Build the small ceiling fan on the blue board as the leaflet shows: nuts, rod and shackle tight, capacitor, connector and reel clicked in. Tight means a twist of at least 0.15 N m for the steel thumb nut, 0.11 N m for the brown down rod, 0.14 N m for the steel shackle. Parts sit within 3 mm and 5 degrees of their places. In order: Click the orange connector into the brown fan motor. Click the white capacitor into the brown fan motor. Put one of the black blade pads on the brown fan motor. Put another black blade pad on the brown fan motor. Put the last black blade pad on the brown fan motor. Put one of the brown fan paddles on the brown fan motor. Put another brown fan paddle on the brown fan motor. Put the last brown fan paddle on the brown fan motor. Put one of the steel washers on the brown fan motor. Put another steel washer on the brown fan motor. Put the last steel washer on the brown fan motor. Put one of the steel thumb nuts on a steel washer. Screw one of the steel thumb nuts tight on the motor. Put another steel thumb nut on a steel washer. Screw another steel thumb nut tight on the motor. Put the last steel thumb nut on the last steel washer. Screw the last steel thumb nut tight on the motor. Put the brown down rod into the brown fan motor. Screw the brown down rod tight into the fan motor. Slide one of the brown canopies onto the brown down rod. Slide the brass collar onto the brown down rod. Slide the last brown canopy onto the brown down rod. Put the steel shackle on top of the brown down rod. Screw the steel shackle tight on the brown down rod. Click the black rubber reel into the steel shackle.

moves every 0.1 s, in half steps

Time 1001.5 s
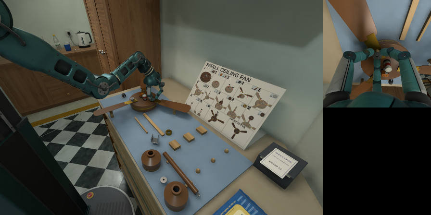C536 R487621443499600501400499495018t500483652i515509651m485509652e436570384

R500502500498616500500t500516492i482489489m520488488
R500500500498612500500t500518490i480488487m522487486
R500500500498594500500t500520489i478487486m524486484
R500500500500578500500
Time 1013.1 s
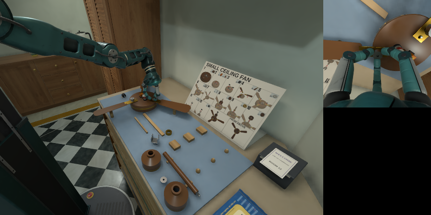C536 R488621443500600500442500582021t500482652i518510652m484509652e446546403

Rt500498499i502501499m498501499
Rt500495500i504502500m496502500
Rt500494501m495503501
R500500500t500496501
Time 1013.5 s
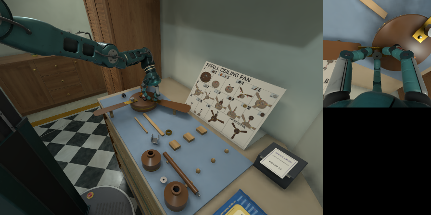C536 R487621443500600500443500582028t500478652i520512652m481511651e445546403

hold
hold
hold
R500494500t500501500
R500486500t500504499i495497499m504498499
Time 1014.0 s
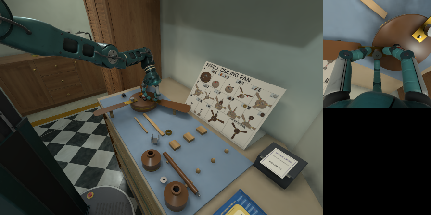C536 R488620444500600500443500582033t500476652i521512652m479512652e445546403

R500478498502500500500t500501500i499500501m501500501
R498472498504498497500t500503499i496498499m504498499
R495472497505494495500t500499501i502501501m499501501
R491474495507490491500
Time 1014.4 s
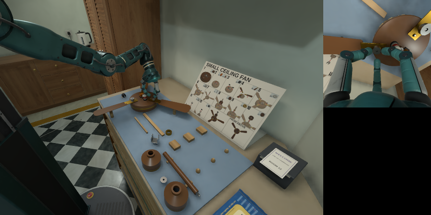C536 R487614443503600503440499580028t500477652i519511652m481511652e443553399

R486480488508488489500
R483484480510486486500
R478484471510484486500
R475480465510484486500
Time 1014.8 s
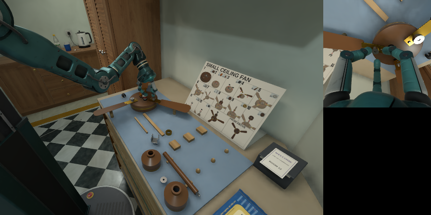C536 R483610439512599511432500573031t500476653i521512653m479512653e436567390

R474478461510488486500
R477480463508490489500
R482484472505492491500
R489490481
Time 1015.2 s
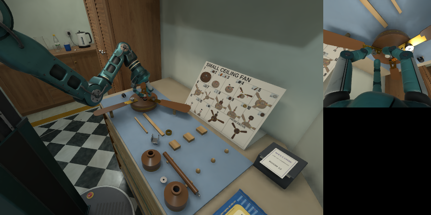C536 R479606432518597518427501568031t500476653i521512653m479512653e429576380

R495496493502498498500
hold
R500500500
hold
B500500501
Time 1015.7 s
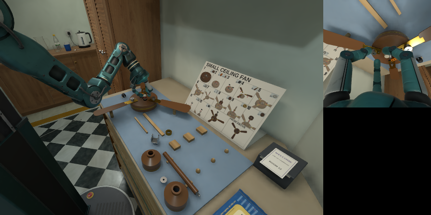C536 R478606431519596518427501568031t500476653i521512653m479512653e428577378

B500500505
B500500513
B500500524
R498500502 B500500533
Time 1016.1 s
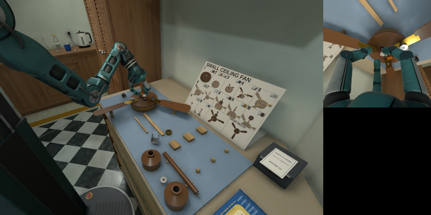C536 R474606435518596519423501564031t500476653i521512653m479512653e426577380

B500500542
B500500550
B500500558
B500500564
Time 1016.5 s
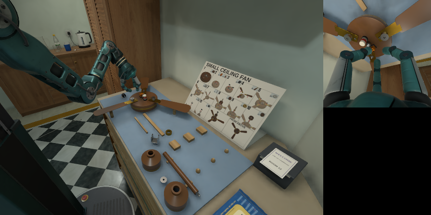C536 R457606448515596522414501552031t500476653i521512653m479512653e420577385

R498500500 B500500570
B500500575
B500500579
B500500581
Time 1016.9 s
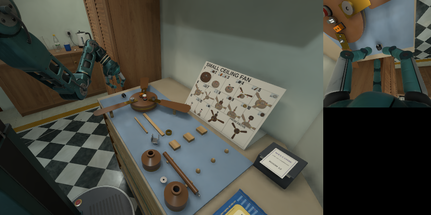C536 R430606460509597524405501531031t500476653i521512653m479512653e408577391

B500500583
B500500584
B500500583
B500500580
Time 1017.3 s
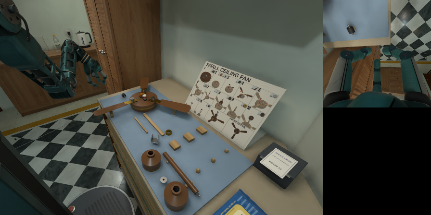C536 R399606467503597526400501507031t500476653i521512653m479512653e394577394

B500500576
B500500572
B500500567
B500500561
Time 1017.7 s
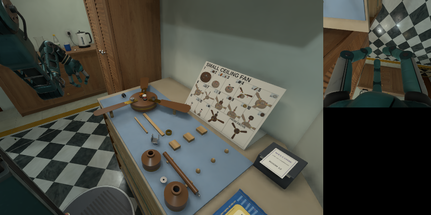C536 R371606466498597526401501486031t500476653i521512653m479512653e382577394

B500500553
B500500545
B500500536
R502500502 B500500527
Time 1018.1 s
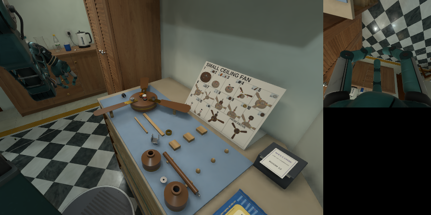C536 R355606463494596526404501474031t500476653i521512653m479512653e374577393

B500500518
R504498501
hold
R502500500
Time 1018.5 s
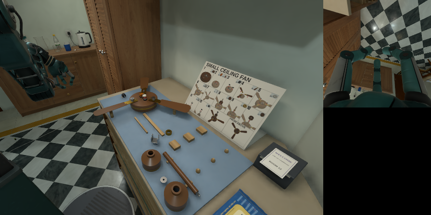C536 R352606463494597525404501472031t500476653i521512653m479512653e372577392

hold
hold
R513502494500502500500
R533506487502506500500
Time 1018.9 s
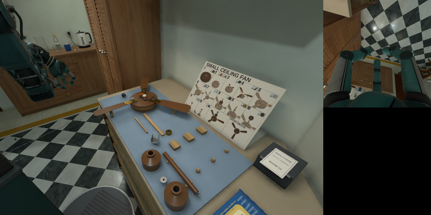C536 R353606462494597525404501472031t500476653i521512653m479512653e373577392

R559510477504512497500
R584512468503516495500
R605516457501518496500
R616516449501520496500
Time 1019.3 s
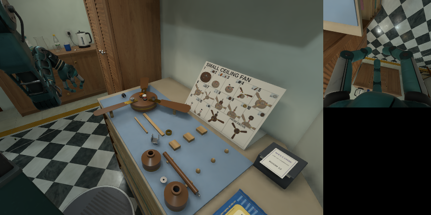C536 R374609454500596528401504484031t500476653i521512653m479512653e381583384

R619516441499520494500
R616514437497518494500
R613514431493518493500
R611512426491520493500
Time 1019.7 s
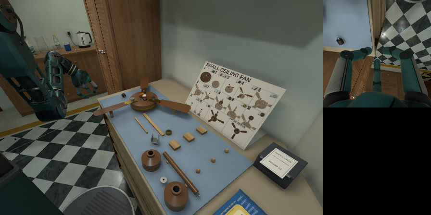C536 R399612440507597525400508498031t500476653i521512653m479512653e392588371

R606510422489522495500
R604506421488522498500
R599504417488524498500
R599502415488528498500
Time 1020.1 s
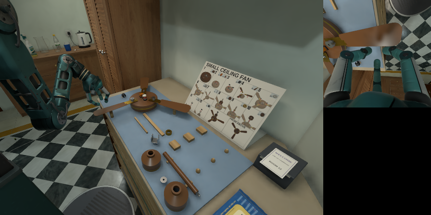C536 R418613425510598517401508512031t500476653i521512653m479512653e397590359

R597498418490532497500
R596494420490536499500
R592494422492540499500
R592494424492542499500
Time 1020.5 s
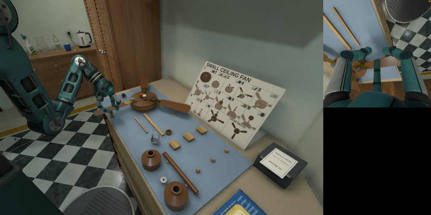C536 R441612405513599506409509540031t500476653i521512653m479512653e397590354

R593494428494544499500
R593494430496548499500
R595496430498550498500
R597496428498550498500
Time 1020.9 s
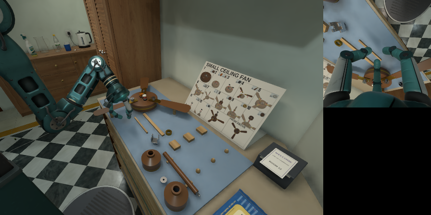C536 R458611391513599501425510565031t500476653i521512653m479512653e401590358

R599498425496552499500
R596500424496552499500
R594502420495552497500
R593504416493554497500
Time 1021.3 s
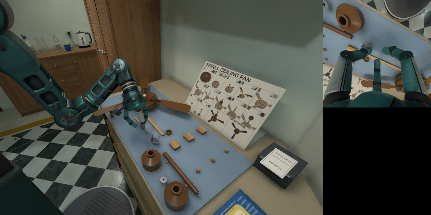C536 R478611374513599494454511588031t500476653i521512653m479512653e413588363

R588508411494554499500
R580510406494552501500
R571514399494550503500
R560518397497550505500
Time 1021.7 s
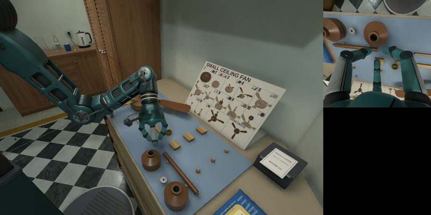C536 R494614353507599486490514598031t500476653i521512653m479512653e429584363

R545530393501550506500
R532540397505544505500
R521548408512536502500
R514550425518526499500
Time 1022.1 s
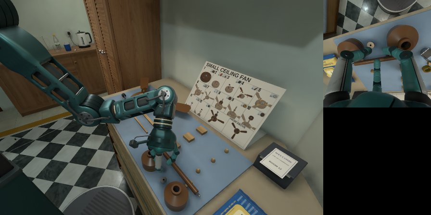C536 R501624330498600492524508597031t500476653i521512653m479512653e441578354

R507542449516516498500
R502528471512508496500
R503514490507502495500
R500504498502500498500
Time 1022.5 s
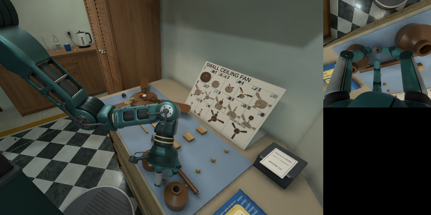C536 R502629325500600501529499596031t500476653i521512653m479512653e442577349

hold
hold
hold
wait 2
R502502500504502501500
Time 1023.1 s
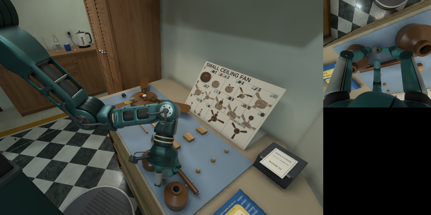C536 R502629325500600500529500596031t500476653i521512653m479512653e442577349

R502508500507504503500
R502514500509506507500
R502522502509508507500
R502526502507506505500
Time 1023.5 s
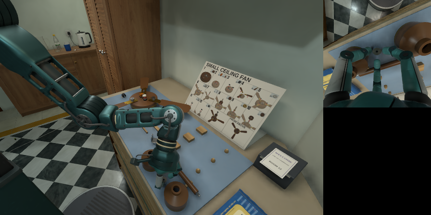C536 R502632325496600506533496594031t500476653i521512653m479512653e445575347

R500526500504502501500
R498518500
R498512500
R500506500
